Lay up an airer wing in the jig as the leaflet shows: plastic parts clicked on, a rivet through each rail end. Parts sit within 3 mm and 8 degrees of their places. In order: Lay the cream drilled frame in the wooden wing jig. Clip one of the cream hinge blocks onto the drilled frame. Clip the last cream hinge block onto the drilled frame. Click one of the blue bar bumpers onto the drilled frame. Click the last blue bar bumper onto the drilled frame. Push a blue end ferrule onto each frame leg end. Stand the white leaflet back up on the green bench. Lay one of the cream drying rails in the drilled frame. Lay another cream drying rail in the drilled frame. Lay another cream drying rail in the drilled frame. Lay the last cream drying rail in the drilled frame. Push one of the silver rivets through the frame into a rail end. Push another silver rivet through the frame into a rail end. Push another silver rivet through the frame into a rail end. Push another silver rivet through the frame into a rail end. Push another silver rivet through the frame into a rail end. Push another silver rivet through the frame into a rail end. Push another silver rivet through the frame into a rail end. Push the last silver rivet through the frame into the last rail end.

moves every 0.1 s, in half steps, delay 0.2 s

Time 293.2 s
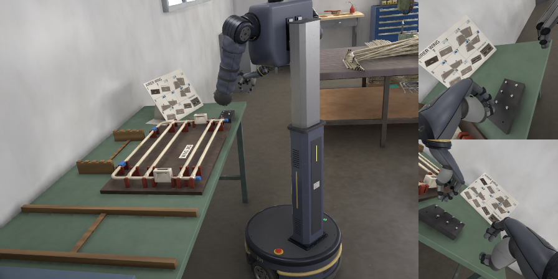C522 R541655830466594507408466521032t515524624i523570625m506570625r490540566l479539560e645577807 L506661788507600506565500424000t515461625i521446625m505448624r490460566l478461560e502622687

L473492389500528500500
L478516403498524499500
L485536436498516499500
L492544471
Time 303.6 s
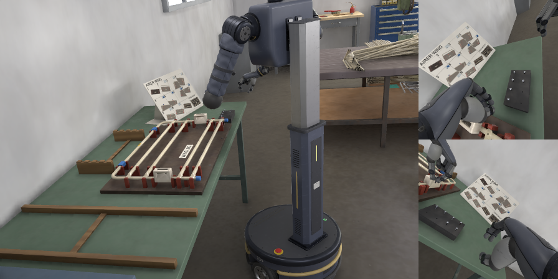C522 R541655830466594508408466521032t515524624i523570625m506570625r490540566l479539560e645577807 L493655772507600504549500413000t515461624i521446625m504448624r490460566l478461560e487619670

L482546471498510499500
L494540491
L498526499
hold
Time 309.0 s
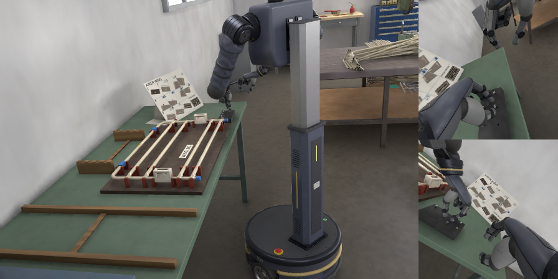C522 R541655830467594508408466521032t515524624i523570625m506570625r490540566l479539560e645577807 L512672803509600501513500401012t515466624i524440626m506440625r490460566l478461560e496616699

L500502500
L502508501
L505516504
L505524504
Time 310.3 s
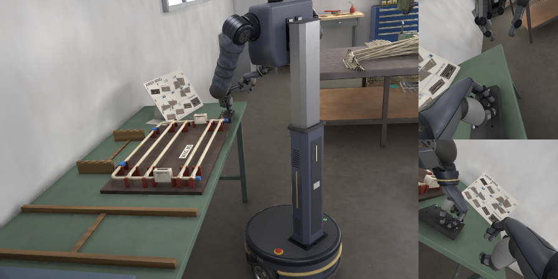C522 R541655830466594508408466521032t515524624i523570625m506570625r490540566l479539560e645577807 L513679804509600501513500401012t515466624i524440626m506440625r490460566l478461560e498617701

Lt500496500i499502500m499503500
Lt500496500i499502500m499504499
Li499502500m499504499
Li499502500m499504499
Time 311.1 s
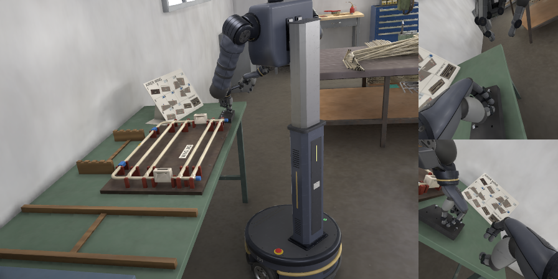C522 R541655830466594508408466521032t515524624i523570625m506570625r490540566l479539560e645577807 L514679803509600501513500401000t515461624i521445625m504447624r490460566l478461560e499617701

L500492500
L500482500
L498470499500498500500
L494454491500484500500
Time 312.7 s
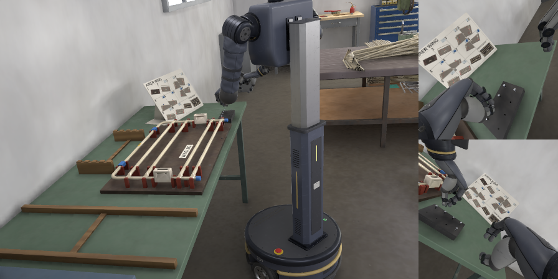C522 R541655830466594508408466521032t515524624i523570625m506570625r490540566l479539560e645577807 L507664795507600506570500429000t515461624i521446625m504448624r490460566l478461560e509622694

L437480470500510500500e434492468
L413470459500514500500e403482456
L396468452500516500500e413482446
L391468448500518500500
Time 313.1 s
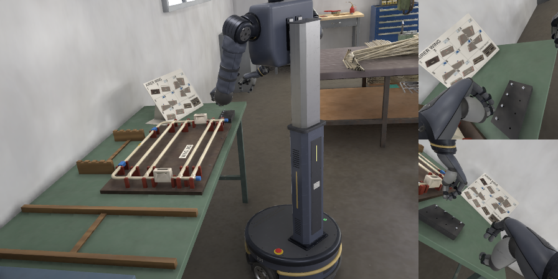C522 R541655830466594507408466521032t515524624i523570625m506570625r490540566l479539560e645577807 L498661791507600506566500425000t515461624i521446625m504448624r490460566l478461560e503622690

L393474446500518500500
L391476448500518500500
L389486448500518500500
L387496447500518500500
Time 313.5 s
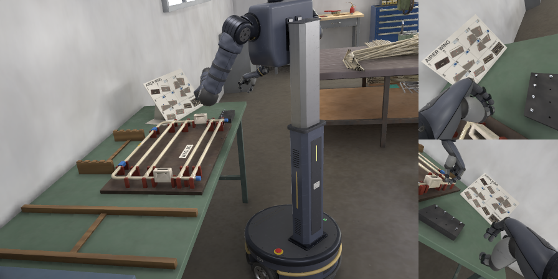C522 R541655830466594508408466521032t515524624i523570625m506570625r490540566l479539560e645577807 L475655780507600505556500417000t515461624i521446625m504448624r490460566l478461560e485617678

L398510453500516500500
L415522460500512500500
L449536474500508500500
L477544487
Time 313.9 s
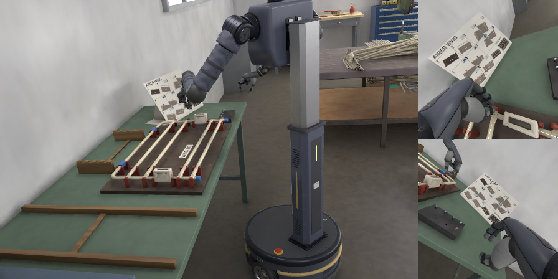C522 R541655830467594508408466521032t515524624i523570625m506570625r490540566l479539560e645577807 L451656768508600504544500410000t515461624i521446625m504448624r490460566l478461560e471607665

L497538498
L500524500500500500500
hold
hold
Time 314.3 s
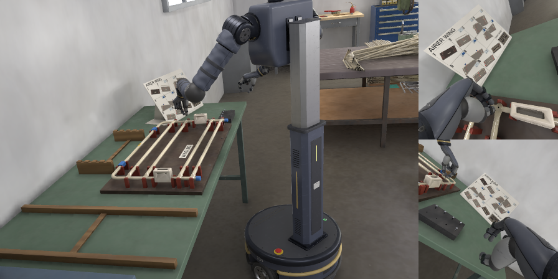C522 R541655830466594508408466521032t515524624i523570625m506570625r490540566l479539560e645577807 L448663767508600504543500410000t515461624i521446625m504448624r490460566l478461560e471608665

hold
L509506504
L516510509
L511514508
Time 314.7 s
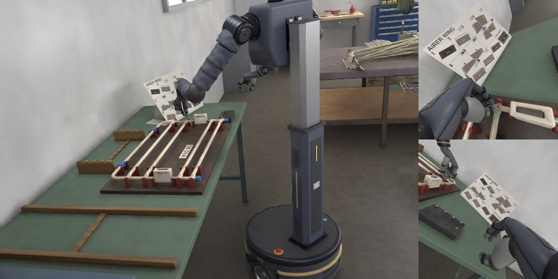C522 R541655830467594508408466521032t515524624i523570625m506570625r490540566l479539560e645577807 L448664767508600504543500410000t515461624i521446625m504448624r490460566l478461560e471608665

L503514502
L498512499
L498510499
L500510500
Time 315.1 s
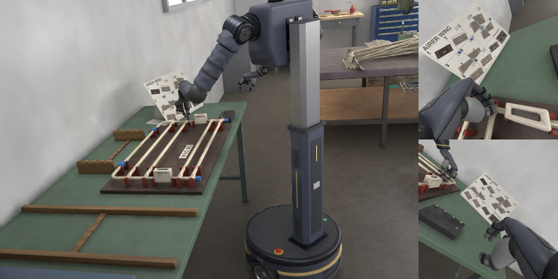C522 R541655830466594508408466521032t515524624i523570625m506570625r490540566l479539560e645577807 L450667768508600504543500410000t515461624i521446625m504448624r490460566l478461560e473609666

L500510500
L500508500
L500506500
L500504500
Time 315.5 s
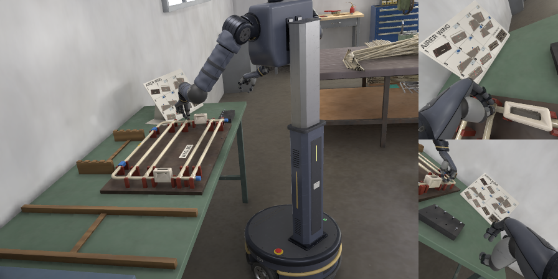C522 R541655830466594508408466521032t515524624i523570625m506570625r490540566l479539560e645577807 L449669768508600504543500410000t515461624i521446625m504448624r490460566l478461560e473610666

hold
hold
hold
L502504501
L500506500
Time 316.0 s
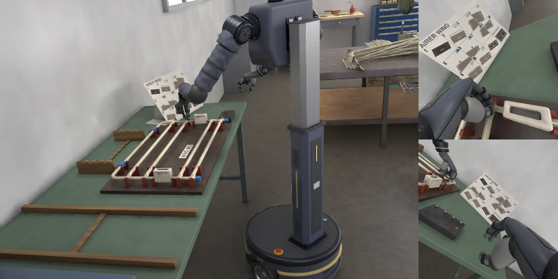C522 R541655830466594508408466521032t515524624i523570625m506570625r490540566l479539560e645577807 L449670768508600504543500410000t515461624i521446625m504448624r490460566l478461560e473610667

L500506500
hold
hold
hold
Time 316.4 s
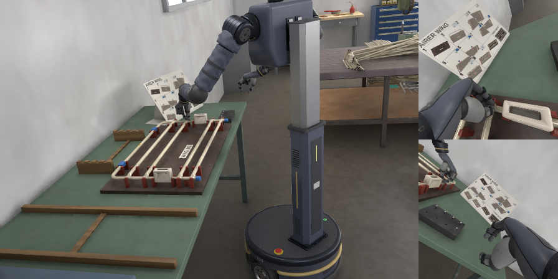C522 R541655830467594508408466521032t515524624i523570625m506570625r490540566l479539560e645577807 L450671768508600504543500410000t515461624i521446625m504448624r490460566l478461560e474610667

L500498500t500508500i503492500m502490501
L500496500
L500494500m502492501
L500494500i501495501
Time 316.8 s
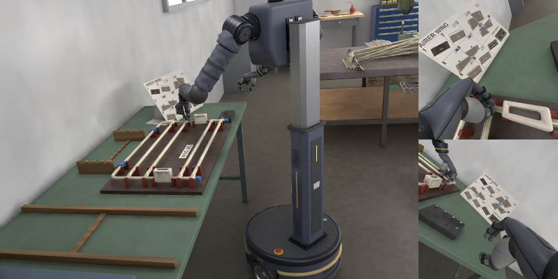C522 R541655830466594508408466521032t515524624i523570625m506570625r490540566l479539560e645577807 L450671768508600504543500410006t515464624i522443625m505443625r490460566l478461560e474610667

Li500499500
hold
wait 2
L500494500t500498500m500501500
L500486500t500492498i499502500m500503499r500499499l501500499
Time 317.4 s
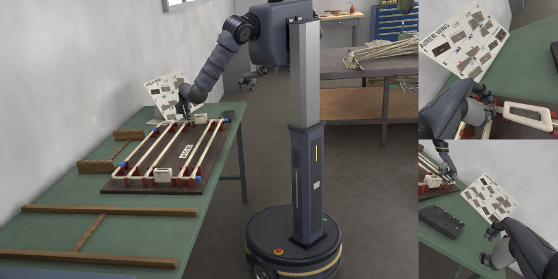C522 R541655830466594508408466521032t515524624i523570625m506570625r490540566l479539560e645577807 L450670768508600504543500410016t515469624i524438625m506438625r490460566l478461560e473610667

L500464500t500498499i500499500m500501499r500499500l501500500
L505446504t500492498i500503500m500504499r500500499l500500499
L530444520500504500500t500503501i501501501m500500501r500500501l500500501
L561456541500510500500t500499500i500501500m500501500r499500500l500499500
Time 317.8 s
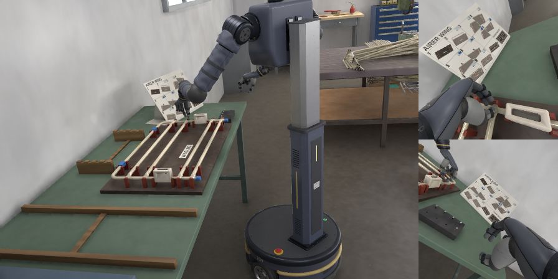C522 R541655830467594508408466521032t515524624i523570625m506570625r490540566l479539560e645577807 L450663768508600504543500410010t515464623i523438625m506440624r490460565l479461559e472609666

L588474559498512499500t500505501m500498501r500500501l500500501
L597488568498512499500
L602496570500514500500e529514565
L601500569500514500500
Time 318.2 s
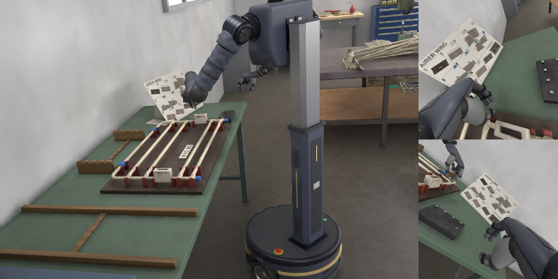C522 R541655830467594508408466521032t515524624i523570625m506570625r490540566l479539560e645577807 L464656778508600503537500407010t515465624i524439625m506440625r490460566l479461560e474610672

L599504568500514500500
L601506569500514500500
L601510569500514500500
L601512569502514501500
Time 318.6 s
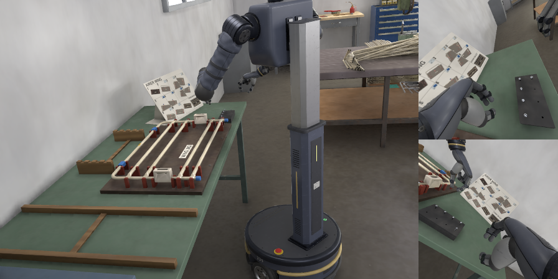C522 R541655830467594508408466521032t515524624i523570625m506570625r490540566l479539560e645577807 L488657794508600502526500403013t515467624i524439625m506439625r490460566l478461560e484614690

L599518565502514501500
L591524562501514498500
L568542546501510498500
L543558530
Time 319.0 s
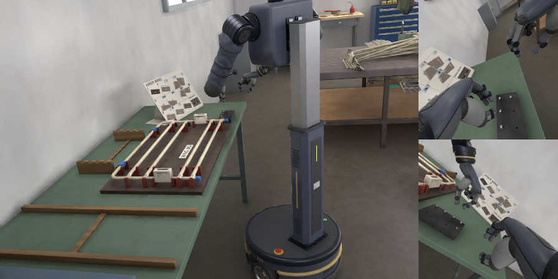C522 R541655830467594508408466521032t515524624i523570625m506570625r490540566l479539560e645577807 L506660807508600501517500401013t515467624i524439625m506439625r490460566l478461560e492614701

L519554512502502501500
L506534502
L500516497
hold
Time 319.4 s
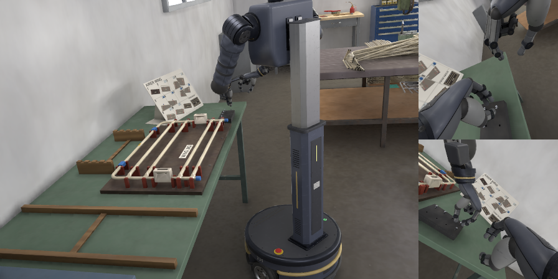C522 R541655830467594508408466521032t515524624i523570625m506570625r490540566l479539560e645577807 L514671813508600501513500401013t515467624i524439625m506439625r490460566l478461560e500613709

hold
hold
L502508501
L505518504
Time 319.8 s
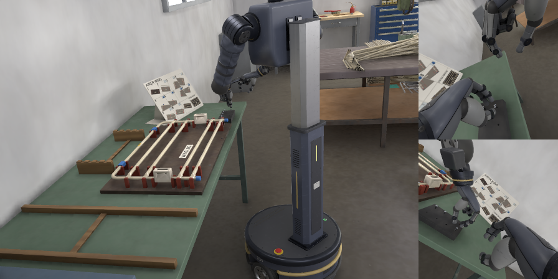C522 R541655830466594508408466521032t515524624i523570625m506570625r490540566l479539560e645577807 L515672812508600501513500401013t515467624i524439625m506439625r490460566l478461560e501613709

L506526505e496492512
L505528504e488488516
L500524503e489490512
L500516500e494494508
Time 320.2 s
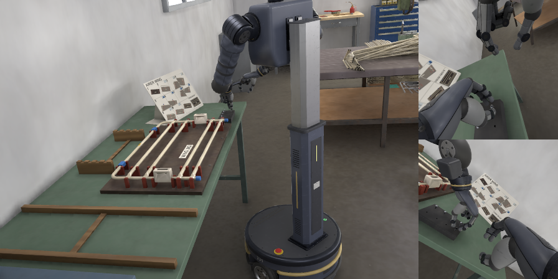C522 R541655830466594508408466521032t515524624i523570625m506570625r490540566l479539560e645577807 L515676813508600501513500401013t515467624i524439625m506439625r490460566l478461560e501613710

hold
hold
hold
Lt499498501i499502500m499503500
hold
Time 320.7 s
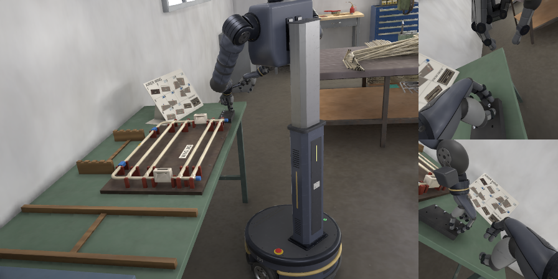C522 R541655830466594508408466521032t515524624i523570625m506570625r490540566l479539560e645577807 L516679813508600501513500401013t515467624i524439625m506439625r490460566l478461560e500611712

Lt500497501i499502500m499503500
Lt501495500i499502500m499504499
Li499502500m499504499
Li499502500m499504498
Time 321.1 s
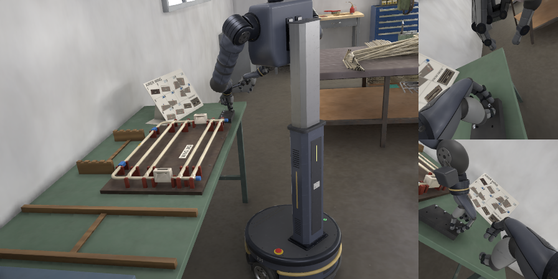C522 R541655830467594508408466521032t515524624i523570625m506570625r490540566l479539560e645577807 L516679813508600501513500401008t515465625i522441625m505442625r490460566l478461560e500611712

Li499502500m500503499
Li499502500
Li500502500
Li500502500
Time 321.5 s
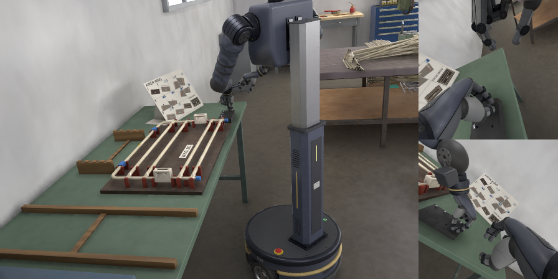C522 R541655830466594508408466521032t515524624i523570625m506570625r490540566l479539560e645577807 L516679813508600501513500401001t515461625i521444625m504447624r490460566l478461560e500611712

Li500502500
L500500500
Lt500500499
Lt499501499
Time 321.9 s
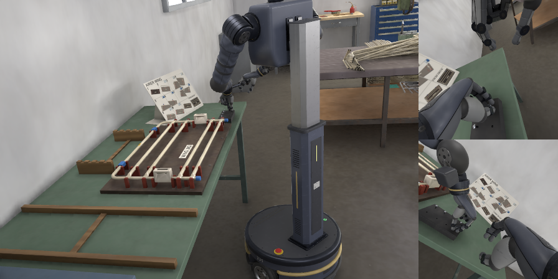C522 R541655830466594508408466521032t515524624i523570625m506570625r490540566l479539560e645577807 L516679813508600501513500401000t515461625i521445625m504448624r490460566l478461560e500611712

Li500501500
Lt499500500
Lt500499500
hold
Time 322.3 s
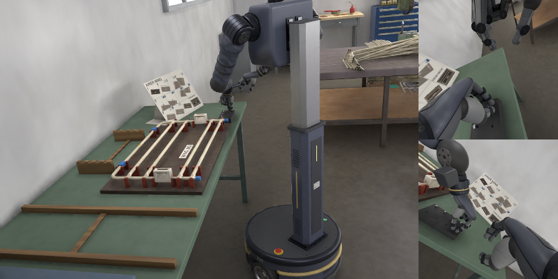C522 R541655830466594508408466521032t515524624i523570625m506570625r490540566l479539560e645577807 L516679813508600501513500401000t515462624i521446625m504448624r490460566l478461560e500611712

Li500499500
hold
hold
hold
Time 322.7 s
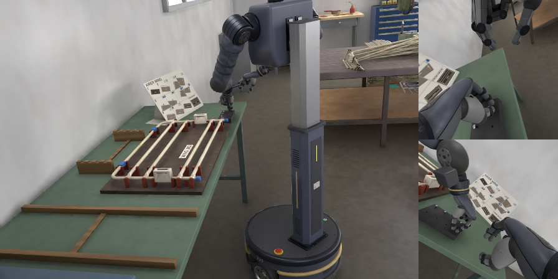C522 R541655830466594508408466521032t515524624i523570625m506570625r490540566l479539560e645577807 L516679813508600501513500401000t515461624i521446625m504448624r490460566l478461560e500611712

L500498500
L500492500
L498480499
L498468496498498499500
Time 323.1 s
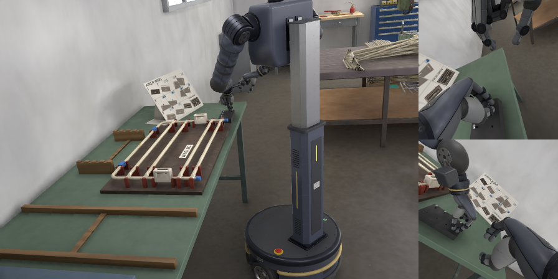C522 R541655830466594508408466521032t515524624i523570625m506570625r490540566l479539560e645577807 L516679813508600501513500401000t515461624i521445625m504448624r490460566l478461560e500611712

L494452485498486499500
L487444470500470500500
L479456452500454500500
L473476442500444500500
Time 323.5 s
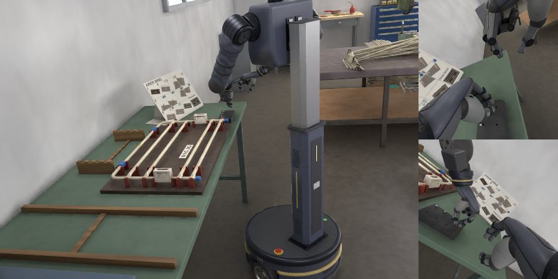C522 R541655830466594507408466521032t515524624i523570625m506570625r490540566l479539560e645577807 L515670811509600502520500402000t515461624i521445625m504448624r490460566l478461560e498612710

L472488441500442500500
L475492446499444502500
L481494458499456502500e518516476
L489496474500472500500e510508487
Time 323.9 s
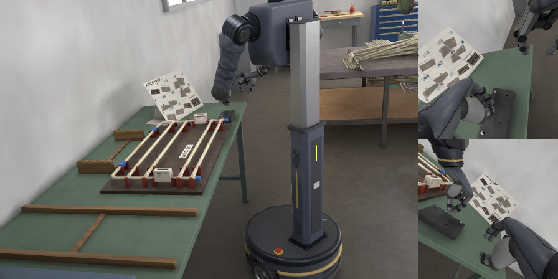C522 R541655830466594508408466521032t515524624i523570625m506570625r490540566l479539560e645577807 L509665800508600505556500417000t515461624i521445625m504448624r490460566l478461560e500618698

L494500488500486500500
L498500496
hold
hold
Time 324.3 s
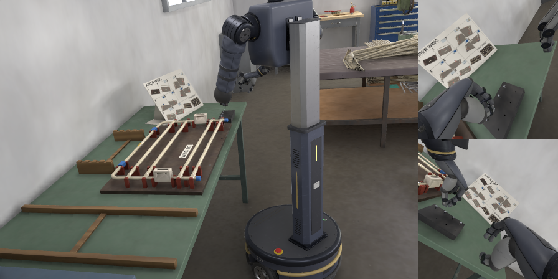C522 R541655830466594508408466521032t515524624i523570625m506570625r490540566l479539560e645577807 L507664795507600507570500429000t515461624i521445625m504448624r490460566l478461560e503621695

L484496495499502502500
L464490488499504502500
L433482479500508500500
L405474470501510498500
L387472464498512499500
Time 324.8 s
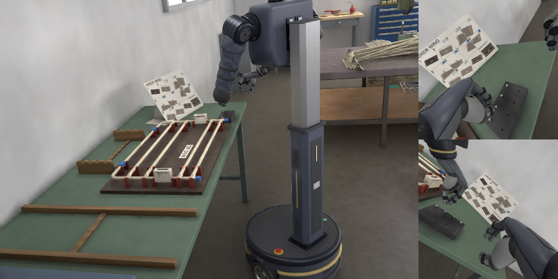C522 R541655830466594508408466521032t515524624i523570625m506570625r490540566l479539560e645577807 L503663794506600506569500428000t515461624i521445625m504448624r490460566l478461560e501621693

L382472463498514499500e418470456
L379474464500514500500e418464456
L379476464500512500500
L379482464500512500500
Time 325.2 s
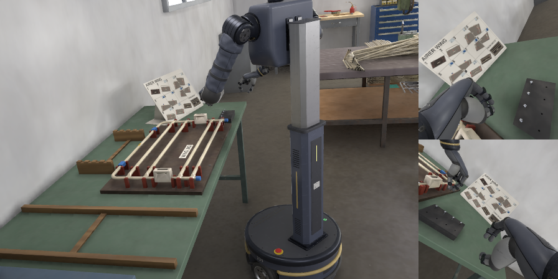C522 R541655830466594508408466521032t515524624i523570625m506570625r490540566l479539560e645577807 L481658787507600505563500422000t515461624i521445625m504448624r490460566l478461560e486617685

L378488463500514500500
L378494463500514500500
L379500464501512498500
L390510467501510498500
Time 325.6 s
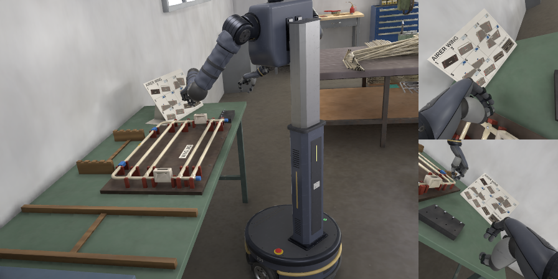C522 R541655830466594508408466521032t515524624i523570625m506570625r490540566l479539560e645577807 L455654779507600504555500416000t515461624i521445625m504448624r490460566l478461560e472608676

L406522472500510500500
L440534480
L473544489502504501500
L494538498
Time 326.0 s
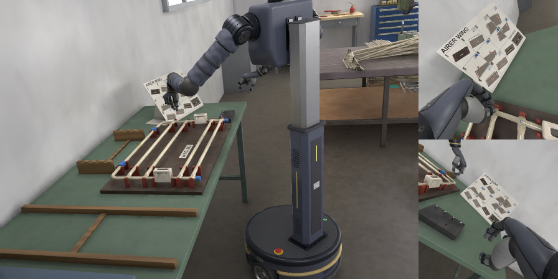C522 R541655830467594508408466521032t515524624i523570625m506570625r490540566l479539560e645577807 L432656772508600504547499412000t515461624i521445625m504448624r490460566l478461560e464601673

L500524500
L500510500
hold
hold
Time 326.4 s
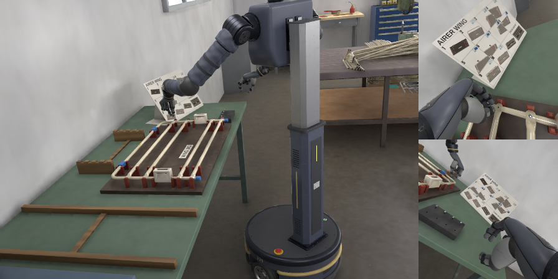C522 R541655830467594508408466521032t515524624i523570625m506570625r490540566l479539560e645577807 L428664771508600504546500411000t515461624i521445625m504448624r490460566l478461560e465602674

hold
L508504506
L514510511
L511514508
L503514502
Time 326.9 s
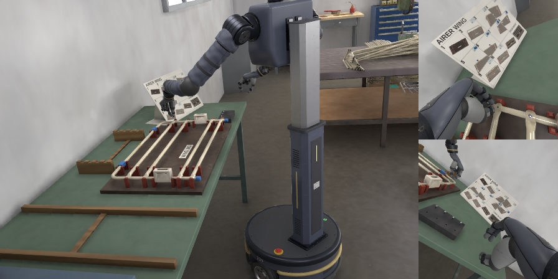C522 R541655830467594508408466521032t515524624i523570625m506570625r490540566l479539560e645577807 L429664771508600504546500411000t515461624i521445625m504448624r490460566l478461560e465602675

L500512500
L500512500
L500510500
L500510500
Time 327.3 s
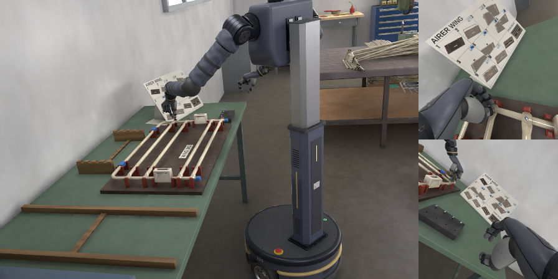C522 R541655830467594508408466521032t515524624i523570625m506570625r490540566l479539560e645577807 L430667773508600504546500411000t515461624i521445625m504448624r490460566l478461560e466603676

L500508500
L500506500
hold
hold
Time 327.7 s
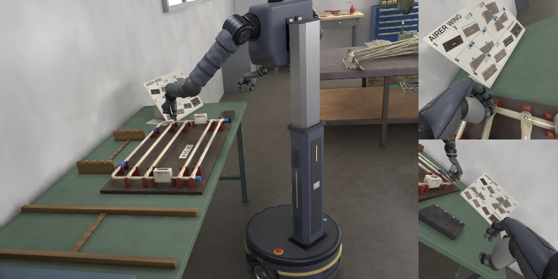C522 R541655830466594508408466521032t515524624i523570625m506570625r490540566l479539560e645577807 L430669773508600504546500411000t515461624i521445625m504448624r490460566l478461560e467604677

hold
L501500498
hold
L498504499
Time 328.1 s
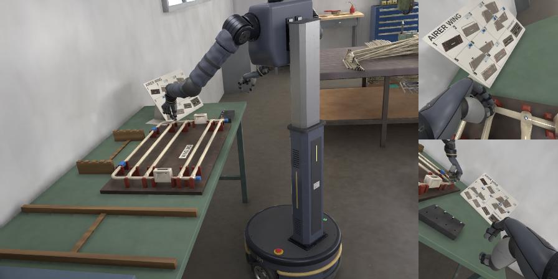C522 R541655830467594508408466521032t515524624i523570625m506570625r490540566l479539560e645577807 L430670773508600504546500411000t515461624i521445625m504448624r490460566l478461560e467604677

L498506499
L500506500
hold
hold
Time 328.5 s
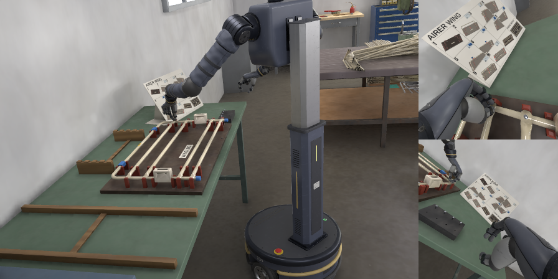C522 R541655830467594508408466521032t515524624i523570625m506570625r490540566l479539560e645577807 L430670772508600504546500411000t515461624i521445625m504448624r490460566l478461560e467604677

hold
L500498500t500508500i503492500m502490501
L500496500
L500494500i502492500
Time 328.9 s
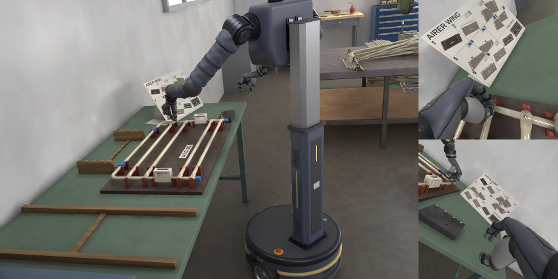C522 R541655830466594508408466521032t515524624i523570625m506570625r490540566l479539560e645577807 L430671772508600504546500411000t515461624i521446625m504448624r490460566l478461560e467604677

L500496500i501495500
Li500499500
L500498500
hold
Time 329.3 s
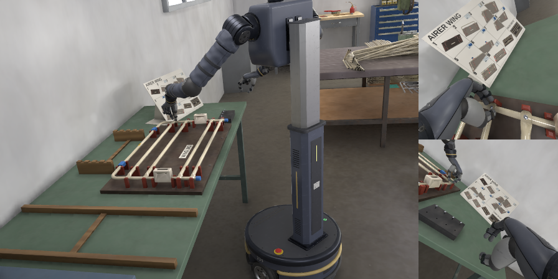C522 R541655830466594508408466521032t515524624i523570625m506570625r490540566l479539560e645577807 L430670772508600504546500411016t515469624i524437625m506438625r490460566l478461560e467604677

hold
L500494497t500498500i500502500m500502500
L500484497t501494499r500500499l500500499
L501462498t500498500i500502500r499500500
L509444502t501493498i500503499m500503499r500500499
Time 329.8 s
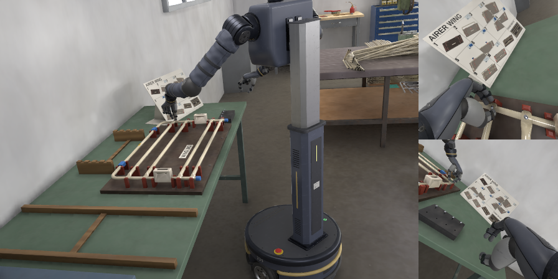C522 R541655830467594508408466521032t515524624i523570625m506570625r490540566l479539560e645577807 L430668772508600504546500411013t515467624i524439625m506439625r490460566l478461560e467603676

L543444510500506500500t500502500i500499500m500499500r500500501l501500500e488490483
L582458517498512499500t500495499i500503499m500502499r500500499l501500499
L610476520498516499500t501491497i499505498m500505498r500500497l501500497
L620490523500518500500t501488496i499507498m499506498
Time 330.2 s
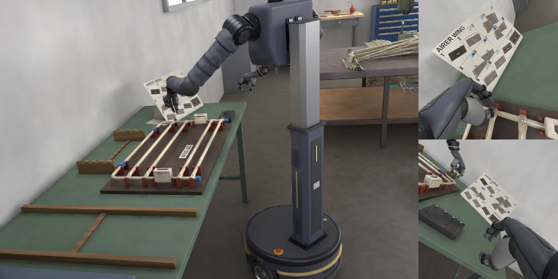C522 R541655830467594508408466521032t515524624i523570625m506570625r490540566l479539560e645577807 L436658774508600504543500410009t516464623i524440625m506440624r490460566l479461559e465602673

L625500524500518500500t499506502i500497501m500498501r500500502l500500502
L625504524500518500500i501495502r500500502l500500502
L625508524500518500500r500500502
L625512524498518499500t500504501m500498501r500500501l500500501
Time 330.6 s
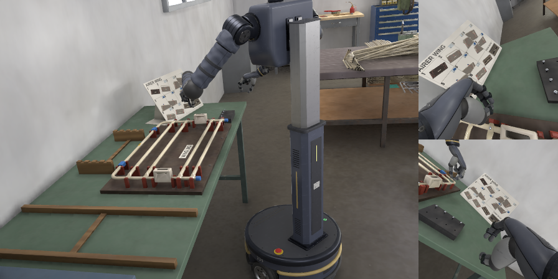C522 R541655830466594508408466521032t515524624i523570625m506570625r490540566l479539560e645577807 L461656778508600503532500405002t515460622i523443624m506443624r490460565l479461558e469606673

L623518523498518499500
L614526521500518500500
L586546515500514500500
L556562509500508500500
